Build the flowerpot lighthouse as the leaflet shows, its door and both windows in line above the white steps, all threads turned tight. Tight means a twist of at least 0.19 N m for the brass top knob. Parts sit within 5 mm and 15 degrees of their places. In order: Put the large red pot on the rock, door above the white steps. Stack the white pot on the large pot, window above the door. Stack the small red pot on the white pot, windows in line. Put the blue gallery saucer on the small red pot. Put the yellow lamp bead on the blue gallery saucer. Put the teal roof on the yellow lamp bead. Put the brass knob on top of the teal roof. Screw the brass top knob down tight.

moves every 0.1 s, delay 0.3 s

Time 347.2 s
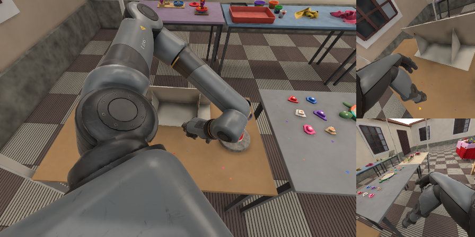C552 R625601209507567574600494496096t517487622i529606624m506607625r482607621e526593127 L517640334506599508579501439072t517498623i528410625m506409624r487460566e477544354 E556552

L461537484497502502500e499517499
L467541486498502502500
L474543490498502502500
L482542494498501502500
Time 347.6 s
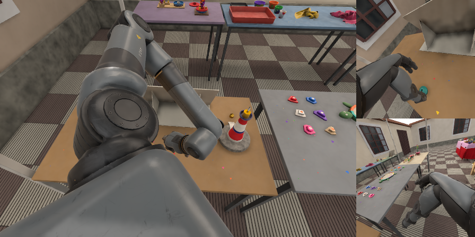C552 R625601209507567574600494496096t517487622i529606624m506607625r482607621e526593127 L497653326503600504577500436072t517498623i528410625m506409624r487460566e470549354 E556552

L490534497498501501500
L496523498
L499512499
L501504500
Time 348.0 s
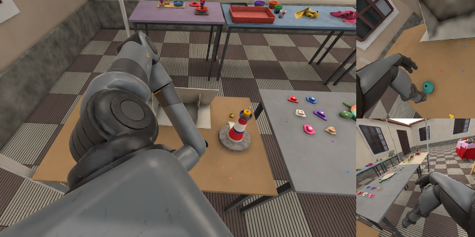C552 R625601209507567574600494496096t517487622i529606624m506607625r482607621e526593127 L487672322500600501575500434072t517498623i528410625m506409624r487460566e473560353 E556552

L501501500
hold
hold
L500506500t500496500i500503500m500503500
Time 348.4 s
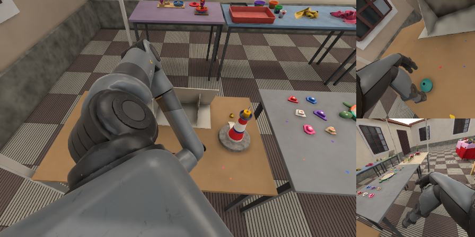C552 R625601209507567574600494496096t517487622i529606624m506607625r482607621e526593127 L487677322500600500575500434072t517498623i528410625m506409624r487460566e474565352 E556552

L501513500t500494500i499506500m500505500
L501519500t500494500m500505500
L500521500t500495500i499505500m500505500
L499520500t500498500i500501500m500501500
L500518500t500493500i500504500m500503500r500500499
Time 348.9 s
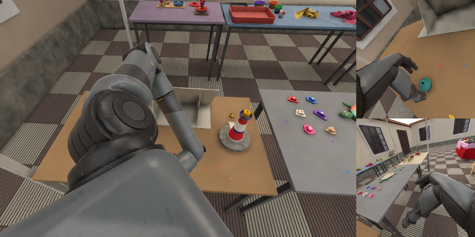C552 R625601209507567574600494496096t517487622i529606624m506607625r482607621e526593127 L487680322500600500575500434066t517495623i527413625m506412624r487460566e475567352 E556552

L500513500t500499500i500501500m500501500r500500501
L500507500t500494500i500504500m500504500r500500499
L500503500t500501500i500500501m500501500r500500501
Li500499500
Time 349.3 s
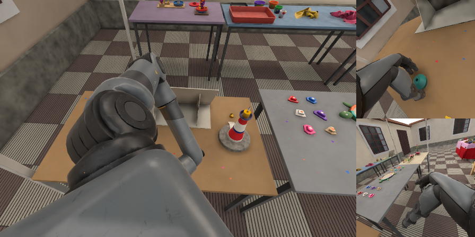C552 R625601209507567574600494496096t517487622i529606624m506607625r482607621e526593127 L487688321500600500575500434058t517491623i527416625m506416624r487460566e478574350 E556552

Li500499500
hold
Lt500497500i500503500m500503500
Lt500495500i500505500m500505500
L500499500t500495500
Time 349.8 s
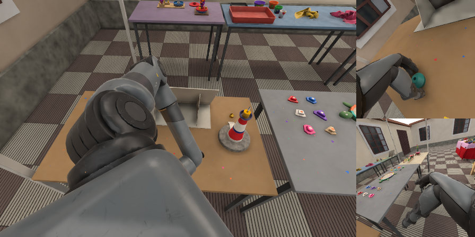C552 R625601209507567574600494496096t517487622i529606624m506607625r482607621e526593127 L487691322500600500575500434054t517488623i527418625m506418624r487460567e478575349 E556552

Lt500496500i500505500m500505500
Lt500496500i500505500m500505500
Lt500496500i499505500m500505500
Lt500501500i500501500m500505500
Lt500499500i500501500m500499500
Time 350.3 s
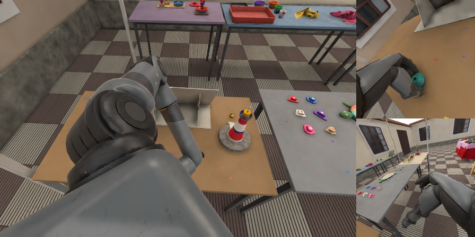C552 R625601209507567574600494496096t517487622i529606624m506607625r482607621e526593127 L487690321500600500575500434044t517483624i526423625m506423624r487460567e478575349 E556552

Lt501492499i500504499m500501499r500500498
Lt501486498i499507499m500504499r500500497
Lt501483497i499508498m500507498r500500497
Lt501485497i499509498r500500497
Lt501484497i499510498m500508498r500500497
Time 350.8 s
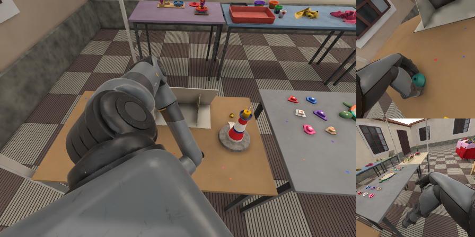C552 R625601209507567574600494496096t517487622i529606624m506607625r482607621e526593127 L487690322500600500575500434039t517482624i526426625m506427624r487460566e478575349 E556552

Lr500500497
Lt502484497r500500497
Lr500500497
L500498500
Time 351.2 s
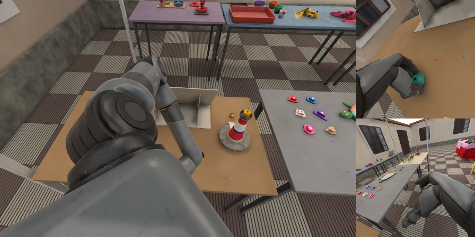C552 R625601209507567574600494496096t517487622i529606624m506607625r482607621e526593127 L487690322500600500575500434037t516481623i526426625m506428624r487460562e478575349 E556552

L501487501500501501500r500499498
L503473502
L508459504500503500500
L514450506500504500500r500499499
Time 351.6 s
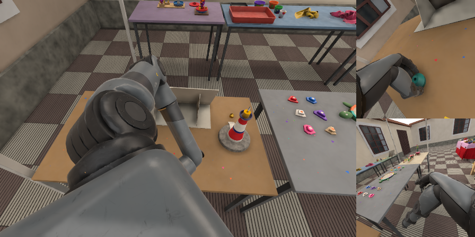C552 R625601209507567574600494496096t517487622i529606624m506607625r482607621e526593127 L487689322500600500575500434037t516481623i526427625m506428624r487460559e478575349 E556552

L519447509500505500500
L525448512500506500500
L532451515500507500500
L537455517500507500500
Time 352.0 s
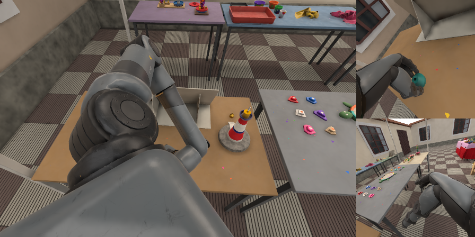C552 R625601209507567574600494496096t517487622i529606624m506607625r482607621e526593127 L491670324500600500571500430037t516481623i526427625m506428624r487458557e475562353 E556552

L541460520501507500500e505474500
L544465522501507500500
L547469523500507500500
L549472523500507500500
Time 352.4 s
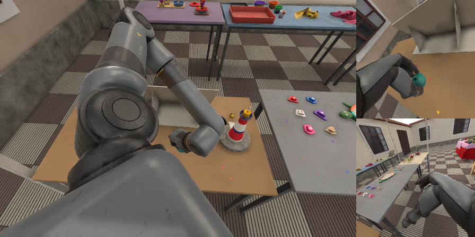C552 R625601209507567574600494496096t517487622i529606624m506607625r482607621e526593127 L504651330500600500565500424037t516481623i526427625m506428624r487458557e471547354 E556552

L549474524500507500500
L550476525500507500500
L551478525500507500500
L551479524500507499500
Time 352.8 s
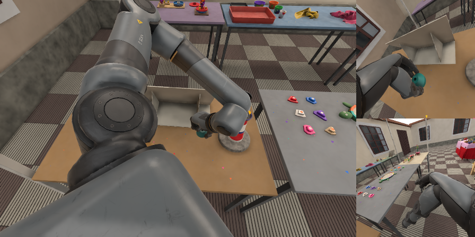C552 R625601209507567574600494496096t517487622i529606624m506607625r482607621e526593127 L524638340500600500556500417037t516481623i526427625m506428624r487458557e476540353 E556552

L550481524501507499500
L546484523501506499500
L537488518500505499500e521498496
L525493512500503500500e517497496
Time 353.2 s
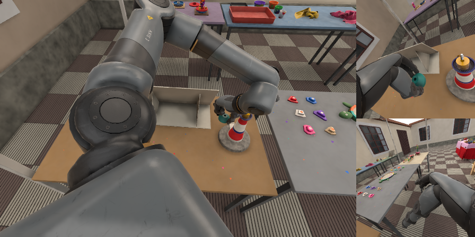C552 R625601209507567574600494496096t517487622i529606623m506607625r482607621e525593127 L549627352499600500546500411037t516481623i526427625m506428624r487458557e485538353 E556552

L514496507
L507498504501501499500
hold
L500500501
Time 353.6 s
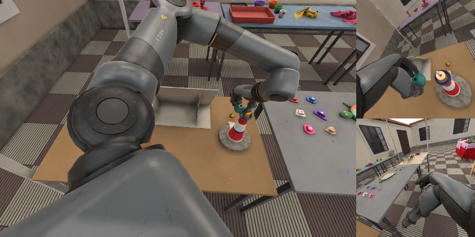C552 R625601209507567574600494496096t517487622i529606624m506607625r482607621e525593127 L564622359499600500541500409037t516481623i526427625m506428624r487458557e495537351 E556552

hold
hold
hold
L508500503499500500500
L516499507
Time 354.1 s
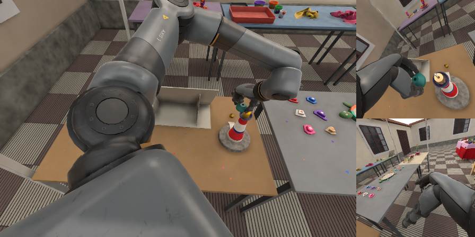C552 R625601209507567574600494496096t517487622i529606624m506607625r482607621e526593127 L566622360500600500540500408037t516481623i526427625m506428624r487458557e496537351 E556552

L524500510498500500500
L527501512498500499500
L520505509
L509508504
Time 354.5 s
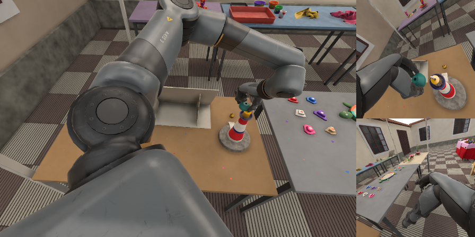C552 R625601209507567574600494496096t517487622i529606624m506607625r482607621e526593127 L570622362500600499540499408037t516481623i526427625m506428624r487458557e499538350 E556552

L502510501
L499510500
L499507500499500500500
L500502500
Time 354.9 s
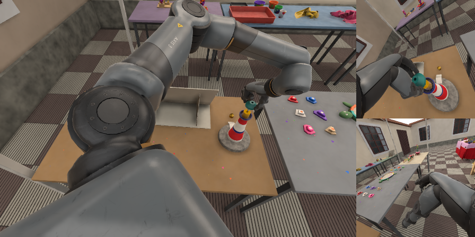C552 R625601209507567574600494496096t517487622i529606624m506607625r482607621e525593127 L577624365500600497540498408037t516481623i526427625m506428624r487458557e505541348 E556552

hold
hold
hold
hold
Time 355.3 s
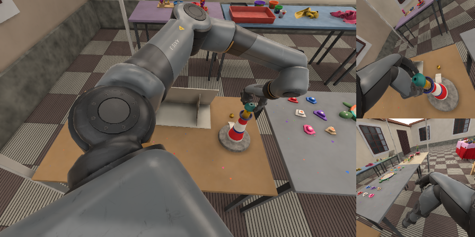C552 R625601209507567574600494496096t517487622i529606624m506607625r482607621e526593126 L577627365500600497540497408037t516481623i526427625m506428624r487458557e506543348 E556552

L500508500
L500516500
L500515500
L500510500
L499507500
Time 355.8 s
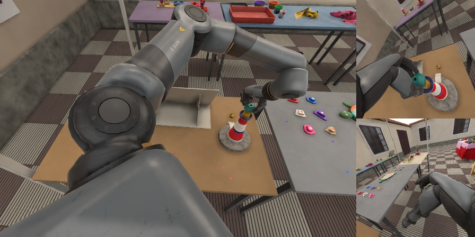C552 R625601209507567574600494496096t517487622i529606624m506607625r482607621e526593127 L577628365500600497540497408037t516481623i526427625m506428624r487458557e506543348 E556552

L499505500
Lt503484497r500499499
L500501500
hold
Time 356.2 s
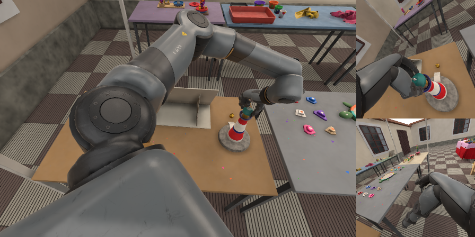C552 R625601209507567574600494496096t517487622i529606624m506607625r482607621e526593127 L577634365500600497540497408037t516481623i526427625m506428624r487458557e507546348 E556552

hold
L500500500t501487498i499507499m500505499
Lt500496500i500502500m500502500
L500499500t500501500i500499500m500499500
L500497500t500501500i500499500m500499500
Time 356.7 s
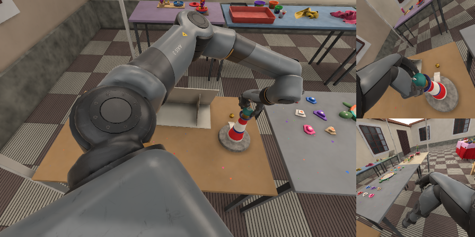C552 R625601209507567574600494496096t517487622i529606624m506607625r482607621e526593127 L577634365500600497540497408037t518481624i526427625m506428624r486457556e507546348 E556552

L499489500t500501500i500498500m500498500
L498479499500498500500t500502500i500498500m500497500
L492471496500494500500t500506500i501493500m500492500r500502504
L485468493500489500500t500509500i501490500m500489500r500503506
L482469492500484500500m500491500r500502507
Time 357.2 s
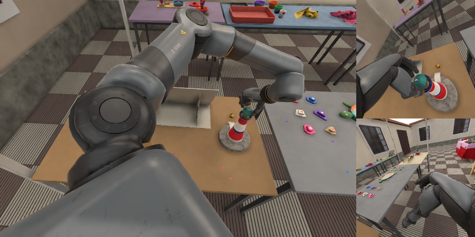C552 R625601209507567574600494496096t517487622i529606624m506607625r482607621e526593126 L577632365500600497540497408041t517483624i526425625m506427624r486457556e506545348 E556552

L481474492500482500500r500501506
L487481494500484500500m500498500r500500504
L494487497499488501500r500500503
L498493500499493501500
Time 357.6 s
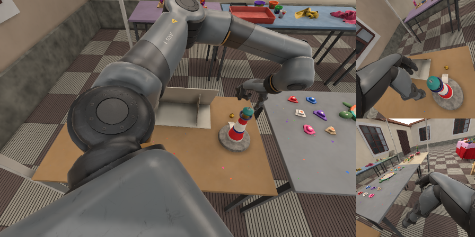C552 R625601209507567574600494496096t517487622i529606624m506607625r482607621e526593127 L571617362502600497557497418060t517492624i527415625m506415624r487460563e502539350 E556552

L500498500
hold
hold
hold
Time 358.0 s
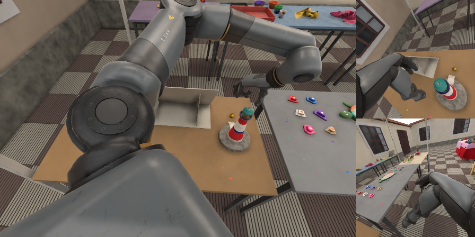C552 R625601209507567574600494496096t517487622i529606624m506607625r482607621e526593127 L568612361502600497569497427062t517493624i527414625m506414624r487460567e501537350 E556552

B508500500
B522500500
B537500500
B548500499
B555500499
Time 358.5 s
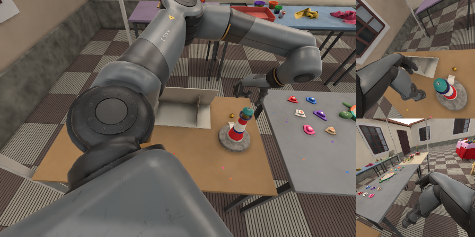C552 R626600209507567574600494496096t517487622i529606624m506607625r482607621e527593127 L568612361502600497569497427062t517493624i527414625m506414624r487460567e502537350 E556552

B556500499
B553500499
B545500499
B533500500
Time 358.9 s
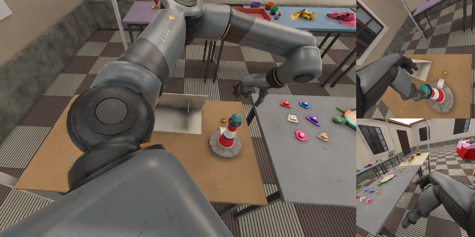C552 R625601209507567574600494496096t517487622i529606624m506607625r482607621e525593126 L568613361502600497569497427062t517493624i527414625m506414624r487460567e501537349 E556552

B519500500
hold
hold
hold
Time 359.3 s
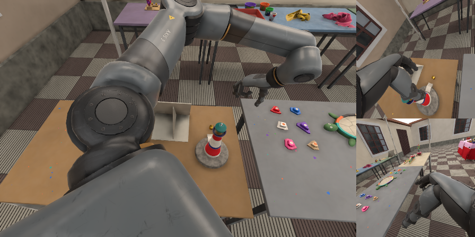C552 R625601209506567574600495496096t517487622i529606623m506607625r482607621e525593126 L568613361501600497569497427062t517493624i527414625m506414624r487460567e500537349 E556552

hold
hold
hold
hold
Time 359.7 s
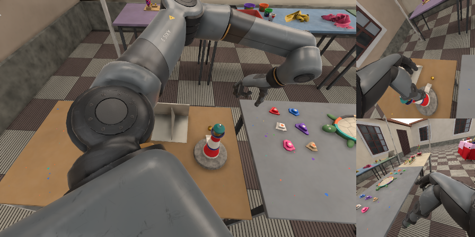C552 R625601209507567574600494496096t517487622i529606623m506607625r482607621e526593127 L568612361502600497569497427062t517493624i527414625m506414624r487460567e502537350 E556552

hold
hold
hold
L495511505500498500500t500496500i500504500m500504500
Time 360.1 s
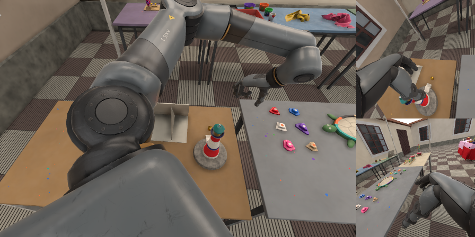C552 R625601209507567574600494496096t517487622i529606623m506607625r482607621e525593126 L568613361501600497569497427062t517493624i527414625m506414624r487460567e500537349 E556552

L490523510500496500500i500502500m500502500
L483533515500494500500t500499500
L478540518501493500500t500499500i500501500m500501500
L475544521501492501500t500493500i500504500m500504500r500500498
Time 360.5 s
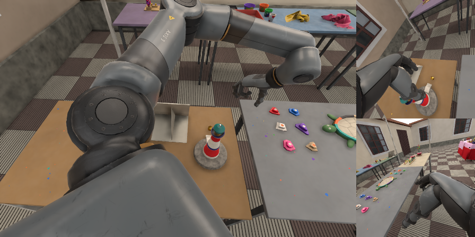C552 R625601209507567574600494496096t517487622i529606623m506607625r482607621e526593127 L567614362502600497569497428060t517492624i527415625m506415624r487460567e501538350 E556552

L474545522501492501500t500499500i500501500m500501500r500499500
L475546521501492500500t500493500i500504500m500504500r500500499
L476548520501491500500t500502500i500499500m500499500r500500501
L480551516501491500500i500499500m500499500
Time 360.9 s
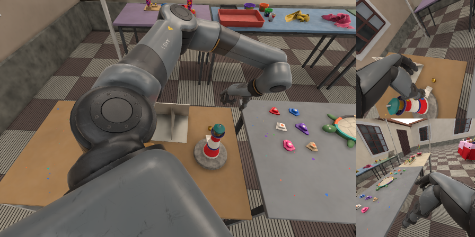C552 R625601209507567574600494496096t517487622i529606623m506607625r482607621e526593127 L558631369501600498577498436054t517488624i527418625m506418625r487460566e498545351 E556552

L486552512500492500500
L491550507500493500500
L495546504501495500500
L498536502501496500500
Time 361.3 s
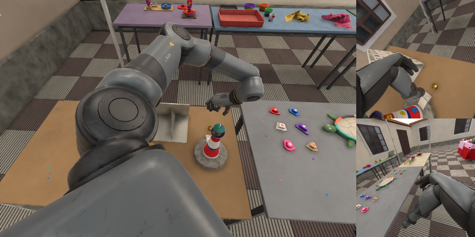C552 R625601209507567574600494496096t517487622i529606623m506607625r482607621e526593127 L548653378501600499585499447051t517487624i527419625m506419625r487460566e497556351 E556552

L499524500
L500513500501499500500
L500505500
hold
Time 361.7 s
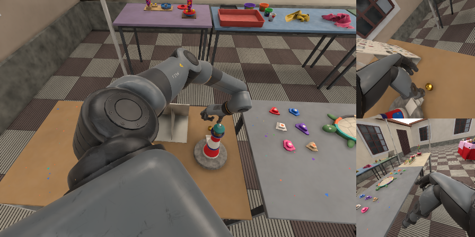C552 R625601209507567574600494496096t517487622i529606623m506607625r482607621e526593126 L545671380500600499589500453053t517488624i527419625m506418625r487460567e503570346 E556552

hold
hold
L502506500t500497500i500503500m500503500
L503513500t500495500i500505500m500505500
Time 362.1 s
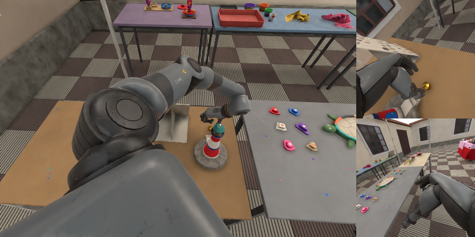C552 R625601209507567574600494496096t517487622i529606623m506607625r482607621e526593127 L545676380500600500589500455053t517488624i527419625m506418625r487460567e505573344 E556552

L502519499m500505500
L501521500t500496500i500505500m500505500
L500520500t500496500i500505500m500505500
L499518500t500496500i500505500m500505500
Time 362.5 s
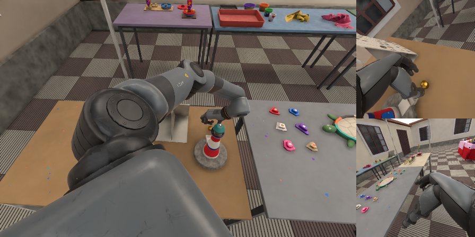C552 R625601209507567574600494496096t517487622i529606623m506607625r482607621e526593127 L546680380500600500589500455046t517485624i526422625m506422625r487460567e506575343 E556552

L500513500t499496500i500505500m500505500
L500508500t499495500i500505500m500505500
L500503500t500495500i499505500m500505500
Lt500495500i499505500m500505500
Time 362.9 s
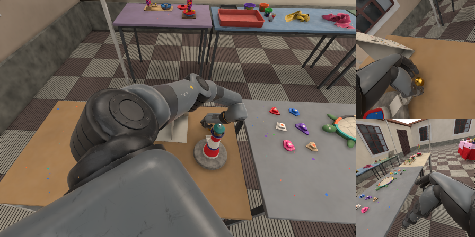C552 R625601209507567574600494496096t517487622i529606623m506607625r482607621e526593127 L546689380500600500589500455036t517480624i526428625m506428625r487460567e510582337 E556552

Lt500495500i499505500m500505500
Lt500495500i499506500m500505500
Lt500499500i499506500m500505500
Li500501499m500505500
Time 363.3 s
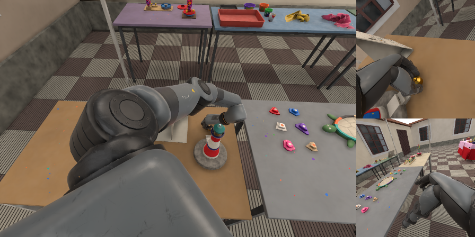C552 R625601209507567574600494496096t517487622i529606623m506607625r482607621e526593127 L546690380500600500589500455024t517475624i525434625m506434625r487460567e511584335 E556552

Lt501493498i500503499m500501499
Lt501485496i500505498m500502498r500500498
Lt502482495i499508498m500504497r500500497
Lt501487497i499507498m500505498r500500497
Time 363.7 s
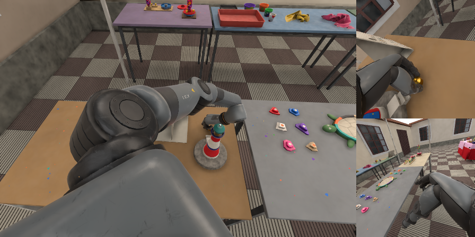C552 R625601209507567574600494496096t517487622i529606623m506607625r482607621e526593127 L546690380500600500589500455020t516475624i525437625m506439625r487460567e511584335 E556552

Li499508498r500500497
Lr500500497
L500493500500498500500t502488497r500500497
L500481499500494500500
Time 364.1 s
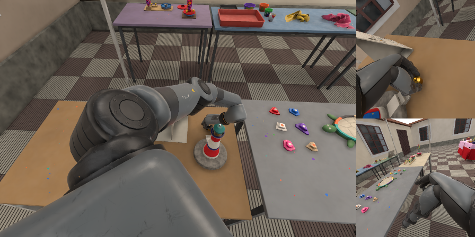C552 R625601209507567574600494496096t517487622i529606623m506607625r482607621e526593127 L546690380500600500589500455018t516472623i525436625m506438624r487460564e511584335 E556552

L501468498500487500500r500500497
L500460496499480500500t502487497
L500458495499476500500t502485496i499509497m500506498r500499498
L500460494499473500500t502484495
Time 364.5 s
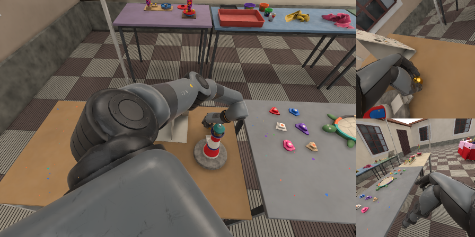C552 R625601209507567574600494496096t517487622i529606623m506607625r482607621e526593126 L546685380500600501592500461018t516472624i525437625m506438624r487460560e510581338 E556552

L502464492499472500500t502483495i499510497m500507497r500499499
L501468492499472500500r500499499
L501469492500472500500r500499499
L501470490500472500500
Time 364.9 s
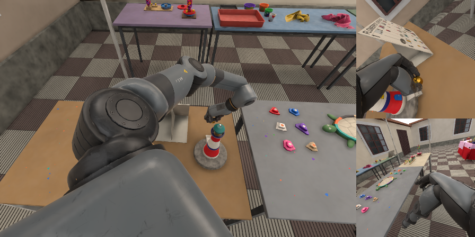C552 R625601209507567574600494496096t517487622i529606623m506607625r482607621e526593127 L546667378500600500600500498018t516472623i525437625m506438624r487459558e507572344 E556552

L501472489499473500500
L501473487499473500500
L502474485499472500500
L502474484499472500500
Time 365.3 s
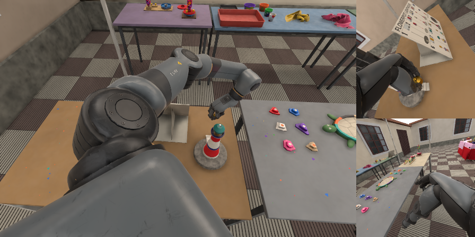C552 R625601209507567574600494496096t517487622i529606623m506607625r482607621e526593127 L547654373500600501592499539017t516472623i525437625m506438624r486458557e503568346 E556552

L502475483499473500500
L502477482499473500500
L502477480500472500500
L502478479499472500500
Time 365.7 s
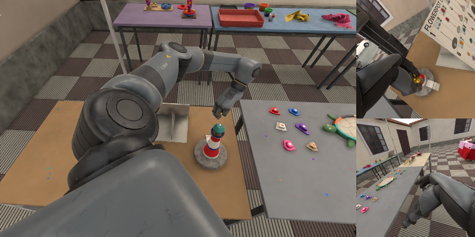C552 R625601209507567574600494496096t517487622i529606623m506607625r482607621e526593127 L548642367500600500567500574017t516472623i525437625m506438624r486458557e496565350 E556552

L503479478499473499500
L503479477499473499500
L503481477499473500500
L503483477499474500500
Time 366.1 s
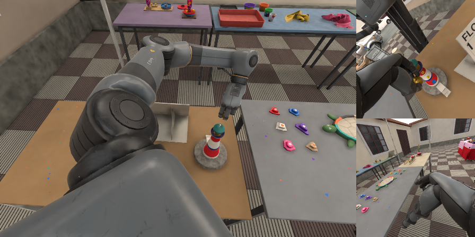C552 R625601209507567574600494496096t517487622i529606623m506607625r482607621e526593127 L549632358500600500531500595017t516472623i525437625m506438624r486458557e485562352 E556552

L502486480500477500500
L502491485500483499500
L502495490499490499500
L501498495499495500500
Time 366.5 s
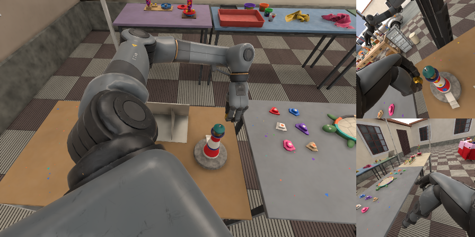C552 R625601209507567574600494496096t517487622i529606623m506607625r482607621e526593127 L550623348500600500492500600017t516472623i525437625m506438624r486458557e473558353 E556552

L500500498500497500500
L500500499
hold
hold
